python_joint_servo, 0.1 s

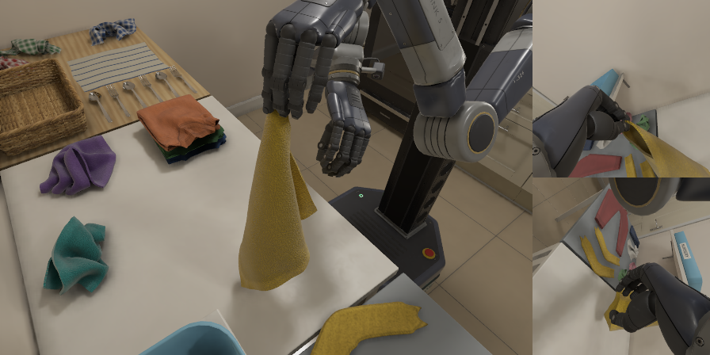R joints -3 50 -45 95 32 -77 -29, 501 118 988, 49 0 -87, 15 99 9, 34, tips 15 23 124, 21 71 125, 4 71 125, -13 72 122, -28 74 110. L joints 4 75 -29 83 -6 -102 35, 647 153 1187, 39 15 -91, -85 -31 -42, 0, tips 15 -42 125, 22 -53 127, 4 -48 124, -12 -47 121, -28 -49 109. Torso joints 558. Base. Camera 853 434 1415, -39 -58 -71, -83 56 0
right.servo_j([-0.055, 0.877, -0.781, 1.654, 0.558, -1.352, -0.500])
right.gripper.move(0.034)
right.move_thumb(0.015, 0.023, 0.124)
right.move_index(0.021, 0.071, 0.125)
right.move_middle(0.004, 0.071, 0.125)
right.move_ring(-0.013, 0.072, 0.122)
right.move_little(-0.028, 0.074, 0.110)
left.servo_j([0.073, 1.302, -0.511, 1.448, -0.104, -1.774, 0.611])
left.gripper.move(0.000)
left.move_thumb(0.015, -0.042, 0.125)
left.move_index(0.022, -0.053, 0.127)
left.move_middle(0.004, -0.048, 0.124)
left.move_ring(-0.012, -0.047, 0.121)
left.move_little(-0.028, -0.049, 0.109)
torso.move(0.558)
base.move(0.000, 0.000, 0.000)

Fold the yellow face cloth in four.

right.servo_j([-0.067, 0.878, -0.797, 1.652, 0.521, -1.338, -0.497])
left.move_thumb(0.022, -0.088, 0.096)
left.move_index(0.018, -0.024, 0.112)
left.move_middle(0.005, -0.038, 0.118)
